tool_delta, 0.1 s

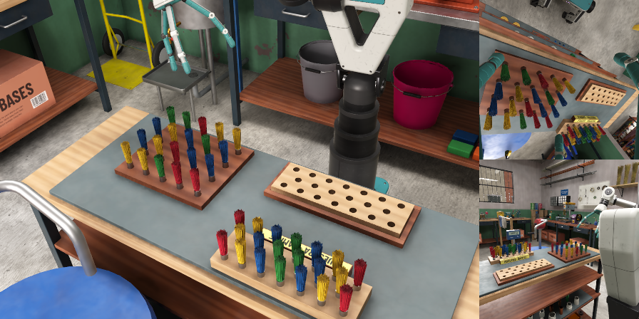R -138 591 1125, 34 89 -31, 72 -46 -52, 175, tips 0 -96 200, 83 48 200, -83 48 200. Base. Camera 1659, -4 63 77, 100 6 0

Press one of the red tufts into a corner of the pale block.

R496523524498505488500 B500500500
